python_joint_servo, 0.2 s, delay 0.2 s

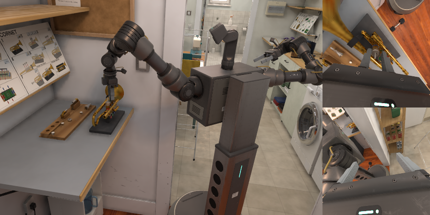R joints 88 124 -42 125 -61 77 -92, 196 -428 301, 32 81 -49, 87 -46 -18, 110. L joints -1 135 -12 117 -56 34 -149, 341 542 150, 0 -1 -100, -100 5 0, 28. Torso joints 715. Base. Camera -888 944 699, 78 -46 -43, -49 -87 5
right.servo_j([1.530, 2.161, -0.731, 2.177, -1.061, 1.345, -1.609])
right.gripper.move(0.110)
left.servo_j([-0.013, 2.362, -0.209, 2.050, -0.969, 0.598, -2.603])
left.gripper.move(0.028)
torso.move(0.715)
base.move(0.000, 0.000, 0.000)

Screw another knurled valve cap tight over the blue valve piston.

left.servo_j([-0.002, 2.328, -0.177, 2.048, -1.023, 0.588, -2.026])
